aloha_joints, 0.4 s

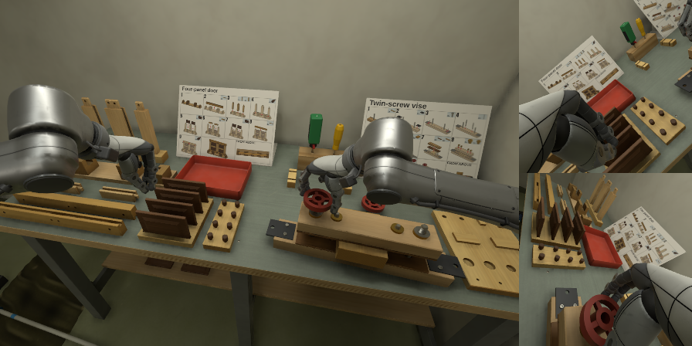R joints 55 62 -52 129 57 -69 42, 594 -159 982, 1 -1 -100, 82 57 0, 73, tips 11 6 134, 27 95 136, 7 96 136, -11 44 65. L joints 59 78 -51 135 64 -69 55, 573 240 1053, 0 0 -100, -94 34 0, 0, tips 18 -45 134, 26 -55 135, 6 -53 135, -11 -45 65. Torso joints 702. Base. Head -1 37. Camera 142 -2 1414, 79 -2 -61, -2 -100 0
[1.038, 1.364, -0.888, 2.359, 1.125, -1.207, 0.960, 0.00, 0.018, -0.045, 0.134, 0.026, -0.055, 0.135, 0.006, -0.053, 0.135, -0.011, -0.045, 0.065, 0.955, 1.077, -0.914, 2.247, 0.991, -1.205, 0.739, 0.71, 0.011, 0.006, 0.134, 0.027, 0.095, 0.136, 0.007, 0.096, 0.136, -0.011, 0.044, 0.065, 0.702, 0.000, 0.000, 0.000, -0.022, 0.650]

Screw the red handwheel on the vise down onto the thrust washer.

[1.041, 1.364, -0.888, 2.357, 1.128, -1.208, 0.958, 0.00, 0.018, -0.048, 0.133, 0.025, -0.053, 0.134, 0.006, -0.053, 0.134, -0.011, -0.045, 0.065, 1.051, 1.061, -0.856, 1.957, 1.763, -1.155, -0.458, 0.71, 0.012, 0.006, 0.133, 0.026, 0.096, 0.136, 0.007, 0.096, 0.136, -0.011, 0.044, 0.071, 0.701, 0.000, 0.000, -0.001, -0.025, 0.650]
